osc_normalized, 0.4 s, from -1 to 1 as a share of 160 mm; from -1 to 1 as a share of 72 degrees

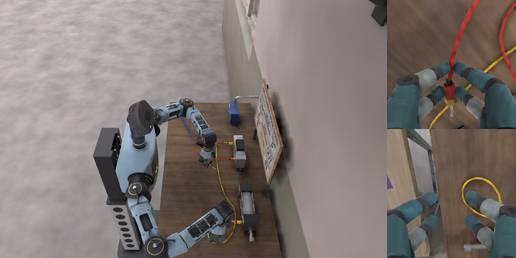R 413 -330 1039, -13 1 -99, 9 100 -1, 36, tips 18 -26 131, 19 26 131, -19 26 131, -19 -27 131. L 395 153 951, -2 1 -100, 67 74 0, 2, tips 19 10 132, 19 -9 132, -19 -15 131, -19 11 131. Base. Camera 305 -913 2342, 0 69 -72, 100 1 1

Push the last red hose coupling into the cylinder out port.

[0.000, -0.004, -0.001, 0.000, 0.000, 0.000, 0.37, 0.000, 0.000, 0.000, 0.000, 0.000, 0.000, 0.000, 0.000, 0.000, 0.000, 0.000, 0.000, 0.257, -0.599, -0.013, -0.001, -0.005, 0.329, 1.00, 0.000, 0.000, 0.000, 0.000, 0.000, 0.000, 0.000, 0.000, 0.000, 0.000, 0.000, 0.000, 0.000, 0.000, 0.000]
